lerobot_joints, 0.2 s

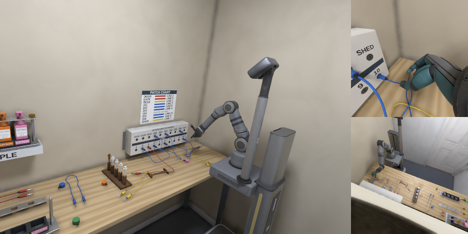R joints -4 26 5 119 83 -43 14, 550 -52 158, 70 2 -72, 2 -100 -1, 15, tips 12 20 105, 13 59 105, 6 37 62. Torso joints 578. Base. Camera -503 1244 777, 68 -68 -26, -68 -73 11
{"j1.pos": -3.6, "j2.pos": 26.0, "j3.pos": 4.8, "j4.pos": 119.0, "j5.pos": 83.0, "j6.pos": -43.0, "j7.pos": 14.2, "grip.pos": 19, "thumb_x.pos": 12.4, "thumb_y.pos": 20.1, "thumb_z.pos": 104.5, "index_x.pos": 12.6, "index_y.pos": 58.8, "index_z.pos": 105.3, "middle_x.pos": 5.7, "middle_y.pos": 36.7, "middle_z.pos": 62.2, "t1.pos": 578.5, "forward.pos": 0.0, "left.pos": 0.0, "turn_left.pos": 0.0}

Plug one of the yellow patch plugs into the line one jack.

{"j1.pos": -2.5, "j2.pos": 10.4, "j3.pos": 4.1, "j4.pos": 132.9, "j5.pos": 77.1, "j6.pos": -38.1, "j7.pos": 14.5, "grip.pos": 19, "thumb_x.pos": 12.5, "thumb_y.pos": 20.1, "thumb_z.pos": 104.7, "index_x.pos": 12.7, "index_y.pos": 58.7, "index_z.pos": 105.3, "middle_x.pos": 5.6, "middle_y.pos": 36.8, "middle_z.pos": 62.4, "t1.pos": 578.5, "forward.pos": 0.0, "left.pos": 0.0, "turn_left.pos": 0.0}
